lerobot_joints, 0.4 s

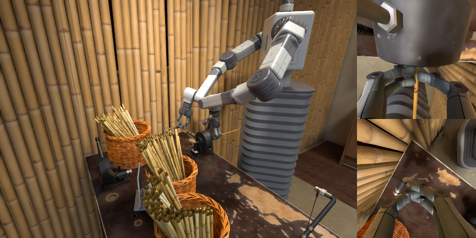R joints 62 -18 -118 41 69 -55 -98, 548 125 97, 23 -3 -97, -97 11 -23, 0, tips 0 2 138, 12 -6 142, -12 -6 142. L joints 27 51 -65 98 -132 69 1, 331 232 83, 0 0 -100, 70 -71 0, 1, tips 0 10 129, 12 -8 130, -12 -8 130. Torso joints 467. Camera 261 1326 625, 23 -90 -36, -97 -25 -1
{"right_j1.pos": 61.5, "right_j2.pos": -17.6, "right_j3.pos": -118.5, "right_j4.pos": 40.9, "right_j5.pos": 69.3, "right_j6.pos": -54.7, "right_j7.pos": -98.2, "right_grip.pos": 0, "right_thumb_x.pos": 0.0, "right_thumb_y.pos": 1.7, "right_thumb_z.pos": 137.9, "right_index_x.pos": 11.5, "right_index_y.pos": -5.6, "right_index_z.pos": 141.7, "right_middle_x.pos": -11.5, "right_middle_y.pos": -5.8, "right_middle_z.pos": 142.1, "left_j1.pos": 26.5, "left_j2.pos": 51.2, "left_j3.pos": -65.3, "left_j4.pos": 98.3, "left_j5.pos": -131.6, "left_j6.pos": 69.1, "left_j7.pos": 1.2, "left_grip.pos": 1, "left_thumb_x.pos": 0.0, "left_thumb_y.pos": 9.9, "left_thumb_z.pos": 128.6, "left_index_x.pos": 11.5, "left_index_y.pos": -8.3, "left_index_z.pos": 129.8, "left_middle_x.pos": -11.5, "left_middle_y.pos": -8.2, "left_middle_z.pos": 129.8, "t1.pos": 467.0}

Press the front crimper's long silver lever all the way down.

{"right_j1.pos": 68.1, "right_j2.pos": -12.0, "right_j3.pos": -117.4, "right_j4.pos": 55.3, "right_j5.pos": 68.8, "right_j6.pos": -58.4, "right_j7.pos": -91.8, "right_grip.pos": 0, "right_thumb_x.pos": 0.0, "right_thumb_y.pos": -6.9, "right_thumb_z.pos": 144.5, "right_index_x.pos": 11.5, "right_index_y.pos": 5.9, "right_index_z.pos": 147.8, "right_middle_x.pos": -11.5, "right_middle_y.pos": 6.6, "right_middle_z.pos": 148.0, "left_j1.pos": 26.3, "left_j2.pos": 51.3, "left_j3.pos": -65.4, "left_j4.pos": 99.2, "left_j5.pos": -132.1, "left_j6.pos": 69.4, "left_j7.pos": 2.0, "left_grip.pos": 0, "left_thumb_x.pos": 0.0, "left_thumb_y.pos": -7.0, "left_thumb_z.pos": 116.5, "left_index_x.pos": 11.5, "left_index_y.pos": 6.6, "left_index_z.pos": 120.4, "left_middle_x.pos": -11.5, "left_middle_y.pos": 6.6, "left_middle_z.pos": 119.8, "t1.pos": 465.2}
